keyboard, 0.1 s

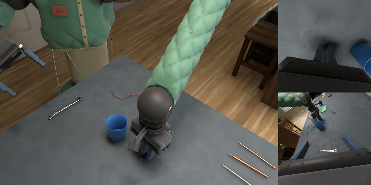R -331 503 533, 79 46 -41, -55 25 -79, 110. L 24 661 374, -7 99 -7, -69 0 73, 15. Camera 679, 0 73 69, 100 0 0

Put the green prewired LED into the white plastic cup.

L> f3
